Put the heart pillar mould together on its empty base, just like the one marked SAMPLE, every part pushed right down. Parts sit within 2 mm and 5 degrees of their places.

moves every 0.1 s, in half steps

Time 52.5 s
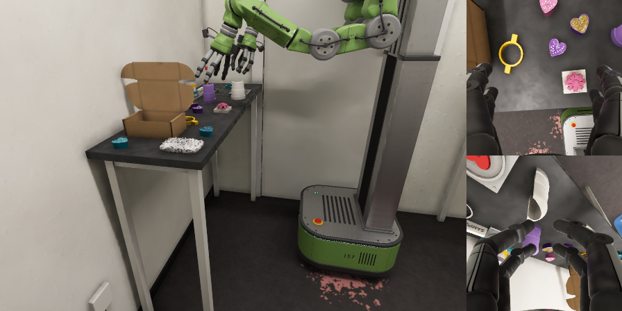C526 R507543573465591479550500414022t518481647i518519647m482519647r482481646e599518589 L481539511458591505536511593126t518574647i518426647m482426647r482574647e577514498

hold
hold
hold
hold
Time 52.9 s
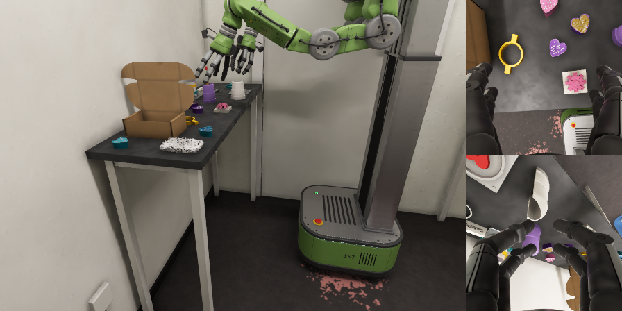C526 R506543573465591479550499414022t518481647i518519647m482519647r482481646e599518589 L480540511458591505536511592126t518574647i518426647m482426647r482574647e576514498

hold
hold
R502498499
R497506499
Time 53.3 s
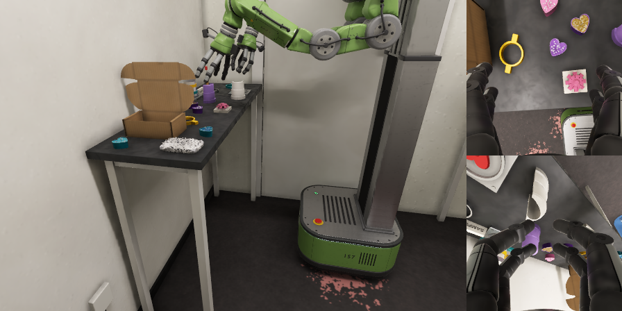C526 R507543573465591479550500414022t518481647i518519647m482519647r482481646e599518589 L480539511458591505536511593126t518574647i518426647m482426647r482574647e576514498

R494526496500502500500
R491542493
R491550493
R493546494500502500500
